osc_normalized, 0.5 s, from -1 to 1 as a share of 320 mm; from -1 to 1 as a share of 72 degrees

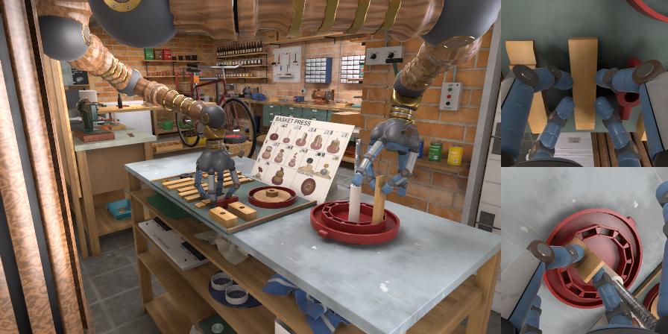R 685 -298 147, -35 0 -94, 4 100 -1, 8, tips 0 -14 178, 116 0 177, 0 14 178, -119 0 176. L 487 196 25, 0 0 -100, 66 -75 0, 40, tips 0 31 177, 29 -4 176, 3 -29 176, -29 3 176. Base. Camera -117 -721 439, 61 74 -27, 77 -64 -2

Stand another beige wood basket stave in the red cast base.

[-0.001, 0.001, -0.017, -0.002, -0.004, 0.000, 1.00, 0.000, -0.003, 0.001, -0.004, 0.000, 0.002, 0.000, 0.006, 0.007, 0.000, 0.000, 0.000, 0.000, 0.000, 0.005, 0.000, 0.000, 0.000, 0.75, 0.000, 0.000, 0.000, 0.000, 0.012, 0.002, -0.003, -0.001, 0.000, -0.003, -0.019, 0.002, 0.000, 0.000, 0.000]
